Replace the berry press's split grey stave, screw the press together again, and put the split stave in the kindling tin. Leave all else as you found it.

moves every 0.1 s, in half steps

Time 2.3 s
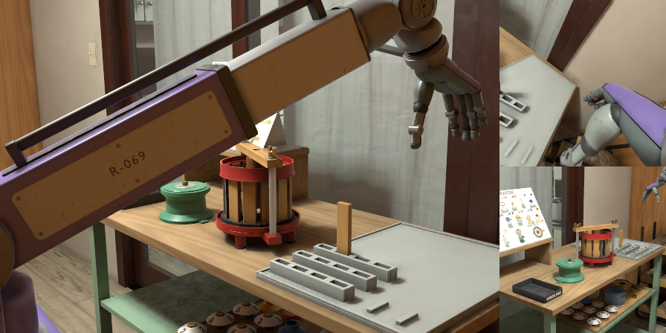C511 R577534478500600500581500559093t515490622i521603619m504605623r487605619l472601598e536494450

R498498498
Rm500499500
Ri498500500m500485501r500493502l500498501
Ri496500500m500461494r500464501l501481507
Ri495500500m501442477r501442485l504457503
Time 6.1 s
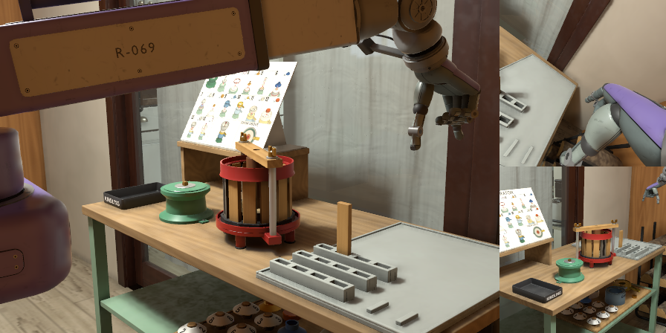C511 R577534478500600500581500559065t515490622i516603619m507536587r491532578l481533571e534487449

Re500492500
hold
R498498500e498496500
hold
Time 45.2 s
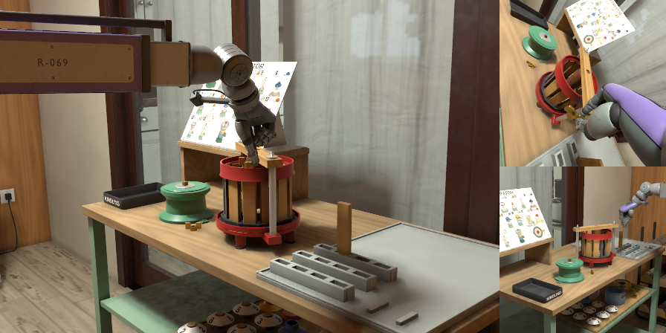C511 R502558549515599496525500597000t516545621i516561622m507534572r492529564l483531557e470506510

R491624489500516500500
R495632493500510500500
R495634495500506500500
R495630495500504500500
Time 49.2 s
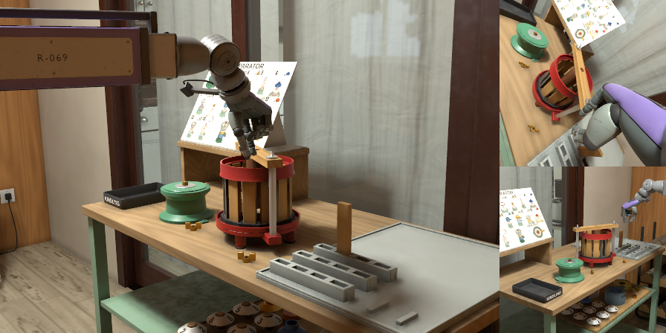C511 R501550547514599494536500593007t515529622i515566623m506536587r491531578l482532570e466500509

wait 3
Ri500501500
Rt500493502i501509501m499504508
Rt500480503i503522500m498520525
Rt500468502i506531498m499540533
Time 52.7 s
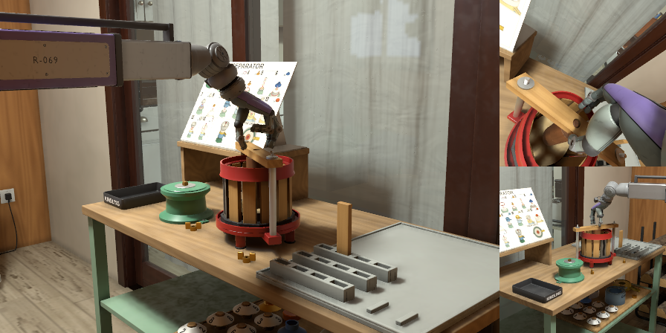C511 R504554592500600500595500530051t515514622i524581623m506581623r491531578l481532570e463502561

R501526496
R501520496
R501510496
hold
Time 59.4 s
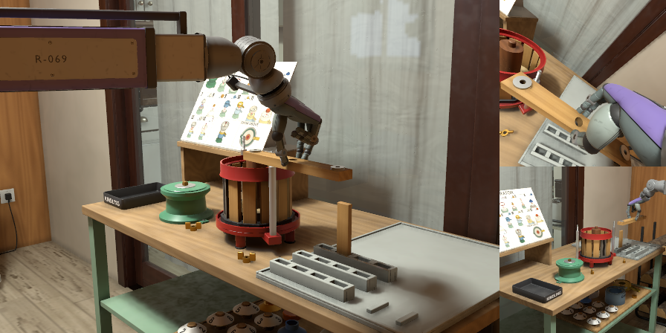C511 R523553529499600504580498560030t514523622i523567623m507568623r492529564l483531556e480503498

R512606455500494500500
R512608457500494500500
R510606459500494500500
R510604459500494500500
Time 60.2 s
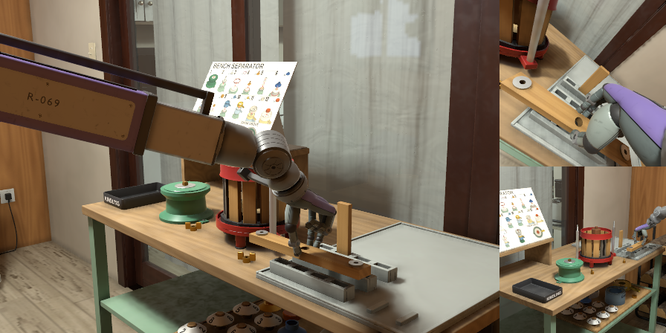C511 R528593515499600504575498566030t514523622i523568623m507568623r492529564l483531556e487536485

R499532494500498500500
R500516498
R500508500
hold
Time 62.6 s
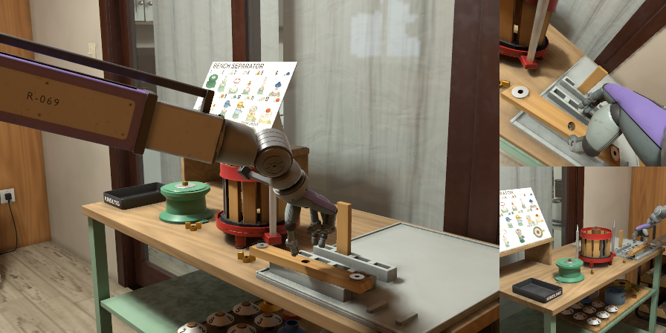C511 R528590514499600504574498567051t515514622i523581623m507580623r491532577l482532570e487534484

R482462530505490493500t500510500i500494500m500489500r500500501
R471440549510484487500t500509500i500493500m500494500
R461422563514478484500i500494500m500494500
R456410575517476482500t500501500i500493500m500495500
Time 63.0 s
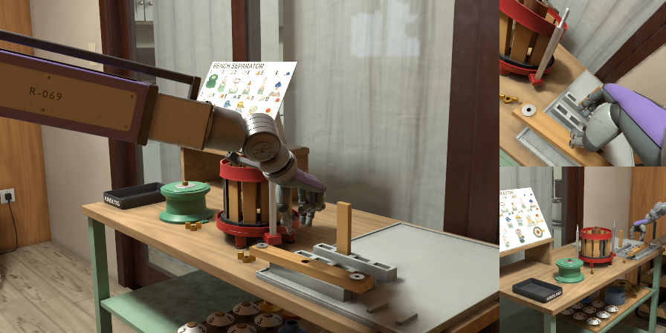C511 R523580523506599510567489573033t515525622i523574623m507570623r491532578l482532571e481527487

R453404578519474482500t500503500i500492500
R455404579519474482500t500504500
R455404581521472483500t500505499i500495499m500497499r500500499
R455408583522472485500t500502500i500499500m500500499
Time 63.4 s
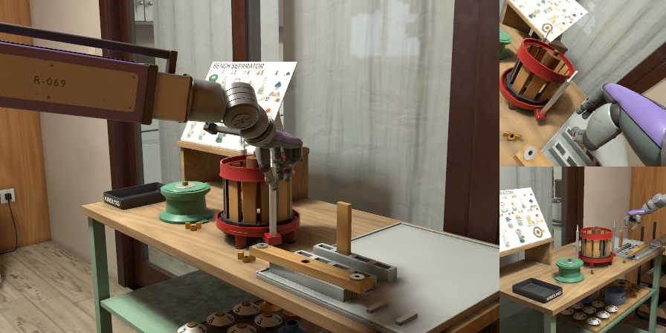C511 R514561539515596523551472582023t515528622i523566623m507566623r491532578l482532571e473516493

R452422584524470485500
R450444590526468485500
R447476594528468486500
R449510592528470488500
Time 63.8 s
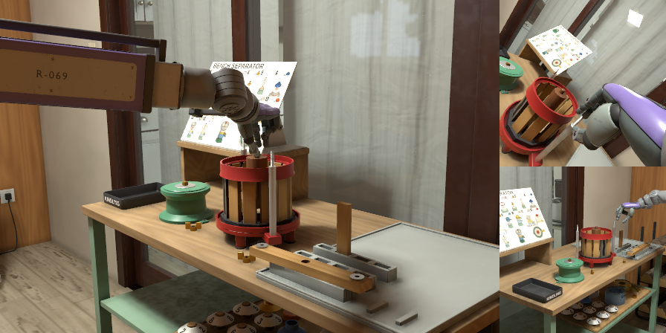C511 R504549558518589542529455584023t515529622i523566623m507566622r492532578l482532571e469514500

R460532575525474491500
R473542553519482494500
R486538528510490497500
R492528511
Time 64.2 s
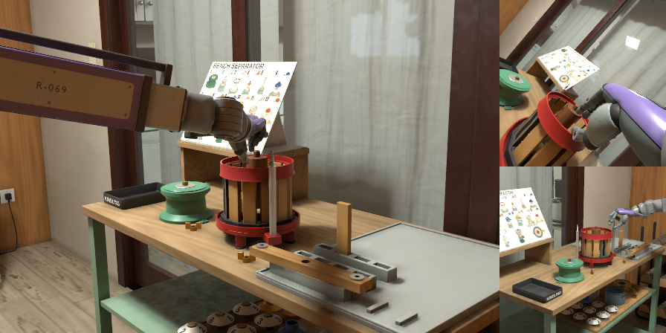C511 R498556570516582555516443581023t515529622i523566623m507566622r492532578l482532571e468524507

R498514502502498500500
hold
hold
hold
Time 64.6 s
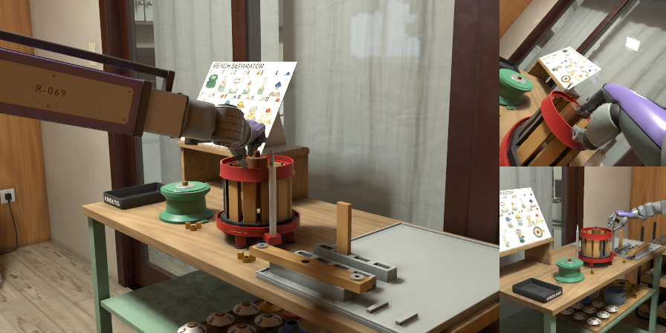C511 R498558570515582555516443580023t515529622i523566623m507566622r492532578l482532571e468526507

R500506498
R500516498
R501524496
R501528496
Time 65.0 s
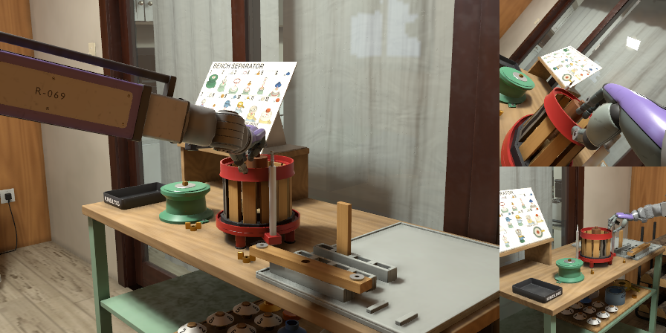C511 R498562570515582555516443580023t515529622i523566623m507566622r492532578l482532571e469529507

R499526496
R498522498
hold
R500504498
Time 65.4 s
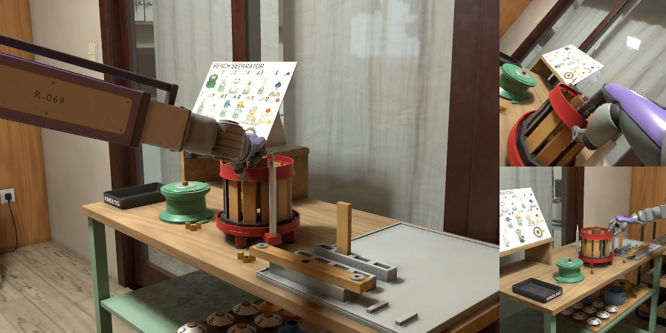C511 R498565570515582555516443580023t515529622i523566623m507566622r492532578l482532571e469533507

hold
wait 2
Rt500504500i500493499m500497501
Rt500505500i500492499m500496501
Rt500505500m500495500
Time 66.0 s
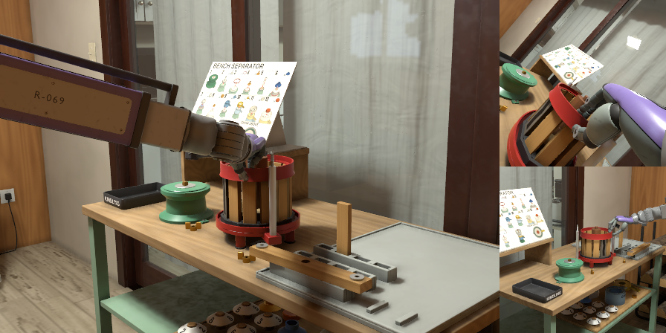C511 R498566570515582555516443580015t515532622i524561623m507563623r492532578l482532571e469533507

Rt500505500i500499500m500494500
Rt500505500m500494500
Rt500504500i500501500m500494500
Rt500505500m500494500
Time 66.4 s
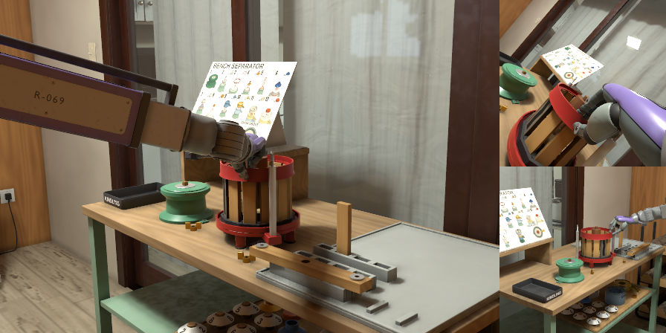C511 R498566570515582555516443580007t515537623i524561623m507557623r492532578l482532571e469533507

Rt500501500m500498500
Rt500508497i499495499m499496498r500499498l501500499
Rm499496497r500499496l501500497
Rt500509497i500495499m499494498
Rt501509497i500495499m500494498r500499496l501499497
Rt501510496m500494497r500499496l501499497
Rt501512495i499494498m500493496r500499496l501500497
hold
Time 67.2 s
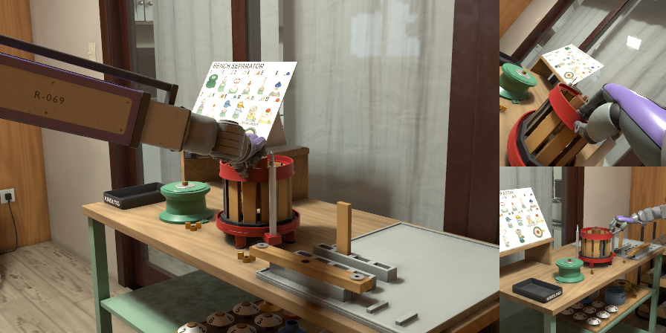C511 R498566570515582555516443581004t516539622i524559622m507555623r492530572l482531565e469533507

Rt501514494i499493498m499492496r500499496l501500497
hold
Rt501516493i498492498m498491496r500500496l501500497
hold
Rt502517492i498491497m499489495r500500497l501500498
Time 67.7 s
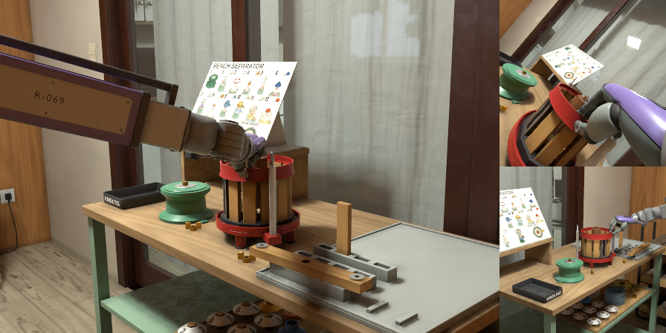C511 R498566570515582555516443581002t515540621i523559622m507555623r492529567l483531560e469533507

Rt502518492i499490497r500500497
Rt502519491m499488494r500500496l501500498
Rt502520491i498489497m498488494
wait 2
R500494498
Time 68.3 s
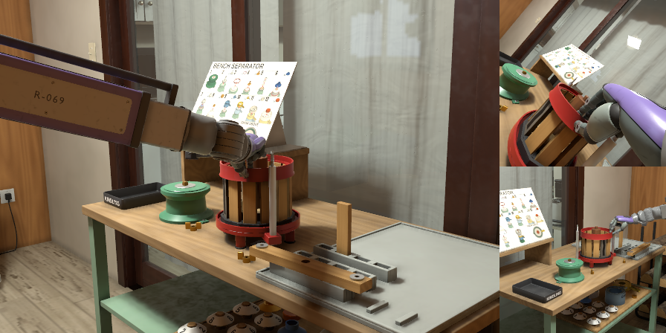C511 R498566570515582555516443581002t515540621i523558622m506555623r493529564l483531558e469533507

R500490498
R500482498i499490497m499487493r499500498l501500499
R500478498
R500474498
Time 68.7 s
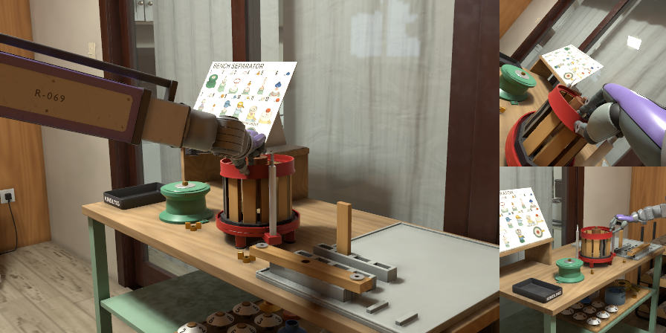C511 R498563570515582555516443581002t515539622i523558622m504554623r492529564l483531557e469530507

R498474500
R498464498
R498454498
R501446496
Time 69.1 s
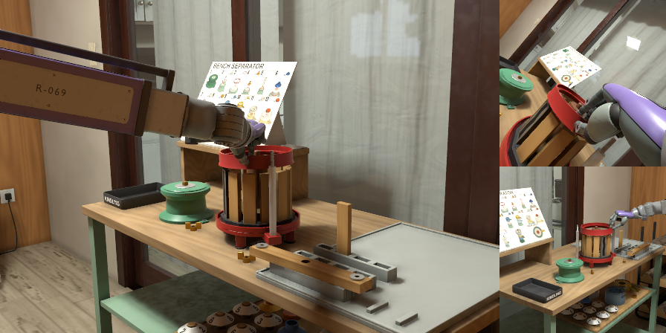C511 R498557570515582555516443581002t514539622i524558622m503554623r492529563l483531557e468525507

R500440498
R500438498
R498438498
R498450498
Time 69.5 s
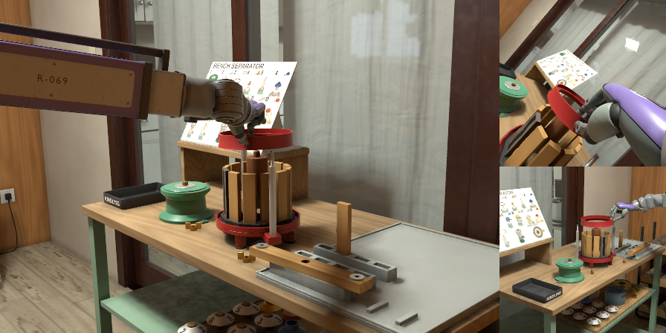C511 R498545570515582555516443581002t514539622i524558622m503554623r492529563l483531557e468516506

R498460498
R500478498
R500490498
hold
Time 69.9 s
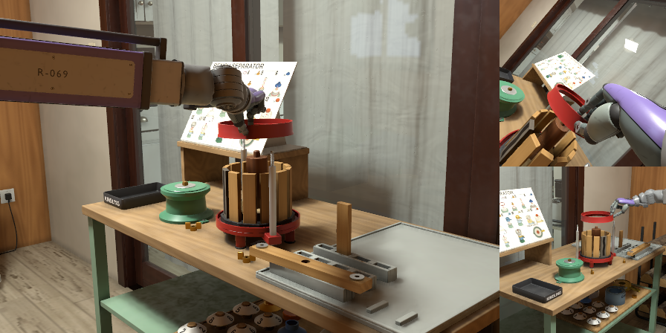C511 R498541570515582555516443581002t514539622i524558622m503554623r492529563l483531557e468512506

hold
R507494493
R518492486502502498500
R540488475502506500500
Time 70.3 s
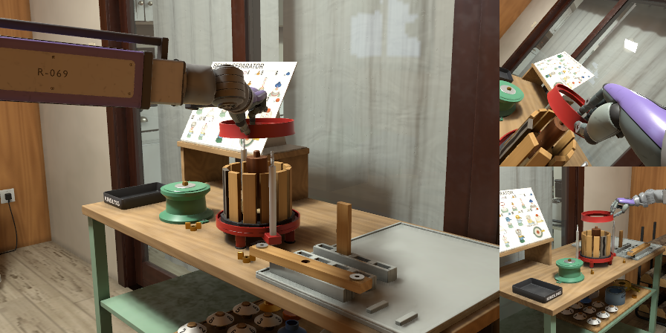C511 R499540569515582555516443581002t514539622i524558622m503554623r492529563l483531557e469512506

R559486466502510500500
R579486454502512500500
R592490446502514498500
R599498443502516500500t502521491i498490497m502487493
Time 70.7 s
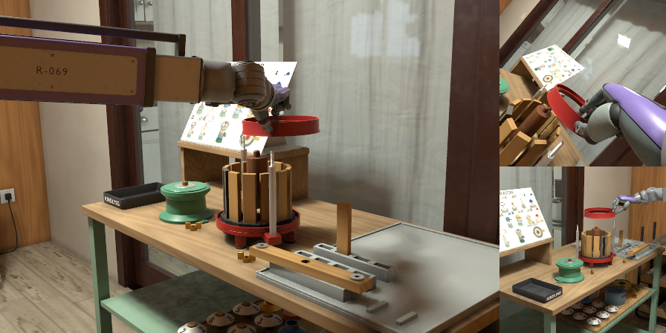C511 R514538561519582554522443579002t514539622i524557622m503554623r492529563l483531557e479510500

R599508441502516500500
R597522442502516500500
R592536446502516498500m500488494
R590550448502516498500
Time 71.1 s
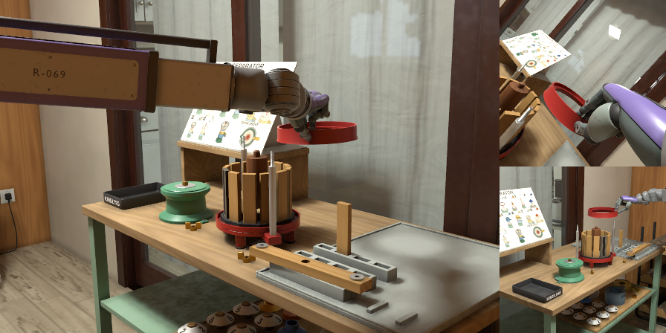C511 R534542550524582553531442576002t514539622i523556622m507555623r492529563l483531557e493514493

R586558449502514498500
R586562449502514500500t503521490m497489494
R583564451500514500500
R583566453500514500500
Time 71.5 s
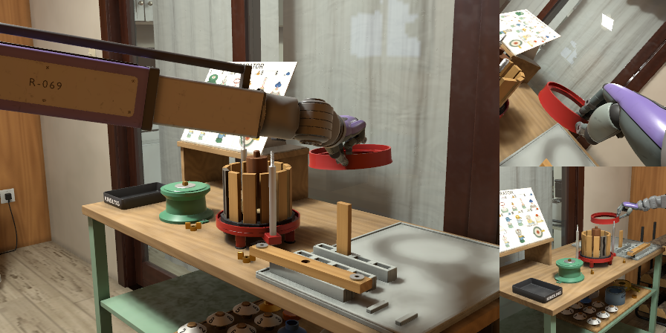C511 R551555541529581551538442572002t512539622i523555621m506556624r492529563l483531557e506525487

R581568452500514498500t507521491i499493498m499486493
R577572454502514498500
R573576455502512498500m500486492
R570582459502512500500
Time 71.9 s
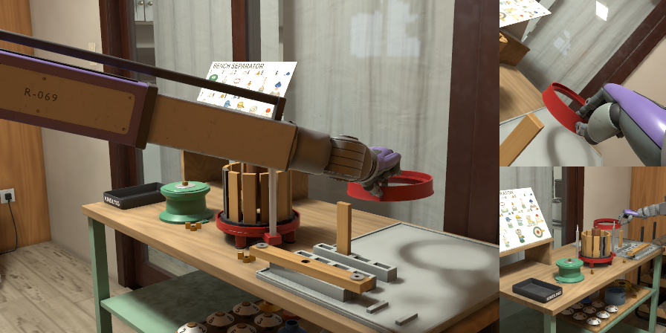C511 R567570532533581549544441568002t512539622i523556621m505555623r492529563l483531557e518539482

R566584462500512500500
R561588464500510500500
R559586464500510498500
R553578467500510498500
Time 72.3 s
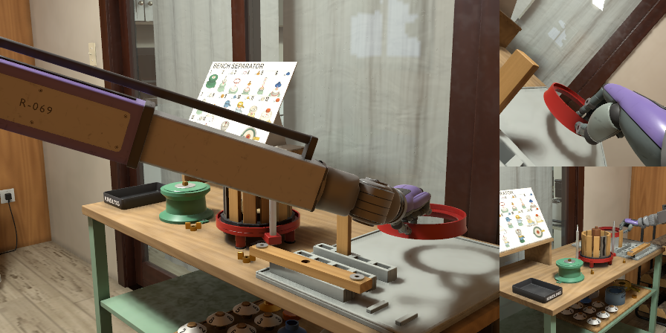C511 R581588525536581546548441565002t513539622i523556621m505555623r492529563l483531557e529555477

R542570473500508498500t507522490
R528554484
R515542490502504500500
R505528495
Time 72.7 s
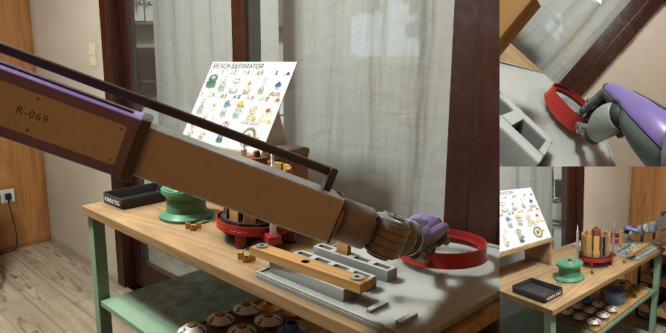C511 R588600521538581545551441563002t513539622i523556622m505554623r492529563l483531557e534566475

R501520496
R498512498500500498500
R498506498
R498500500
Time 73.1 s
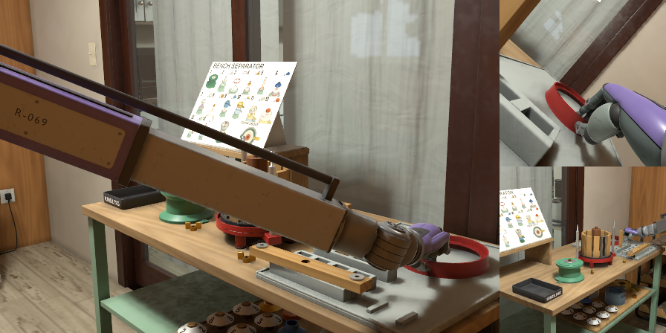C511 R588604521538581545551441562002t513539622i523557622m505554623r492529563l483531557e534569475

Rt507522490i498491497
hold
hold
hold
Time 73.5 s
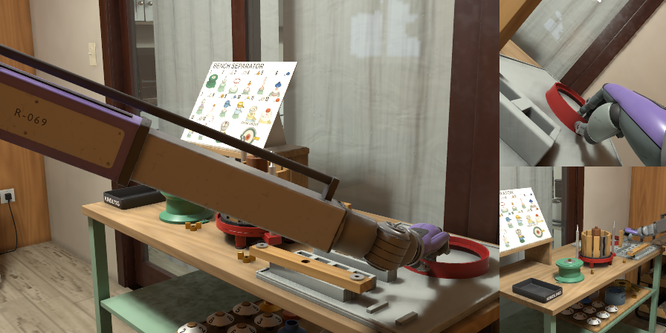C511 R588604521538581545551441563002t514539622i523557622m505555623r492529563l483531557e534569475

R498498500500500500500t504511496i499495499m500493497
Rt500499500i501500500m500499500r500500499l499500500
R500496500i500501500m500501500r500501500l501500500
Rt500499500r500500501l501500500
